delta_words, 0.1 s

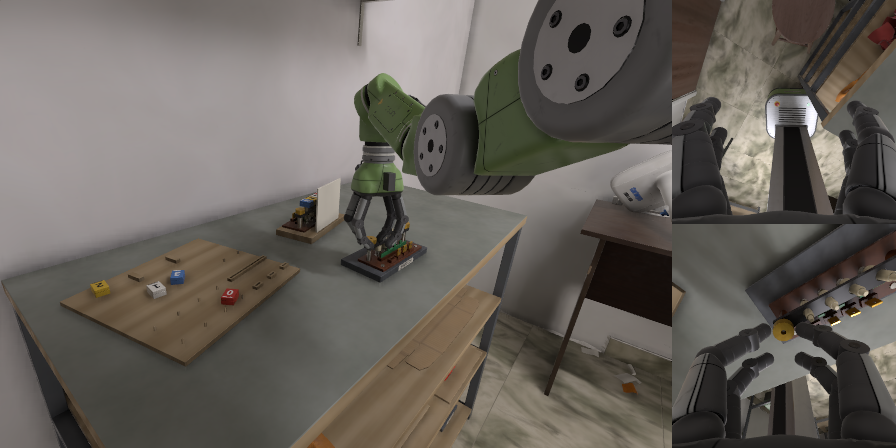R 92 280 630, 4 99 -11, 93 0 36, 25, tips 18 -21 146, 18 20 147, -18 20 147, -18 -20 147. L -255 166 66, 0 100 0, 16 0 99, 126, tips 18 74 147, 18 -74 147, -18 -74 147, -18 74 147. Base. Camera 357, 2 37 93, 100 -6 0

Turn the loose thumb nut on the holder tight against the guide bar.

R left 1 cw 1 close 3t500502501i500496500m500497500r500503500 L right 0 tipaway 0 B500500500
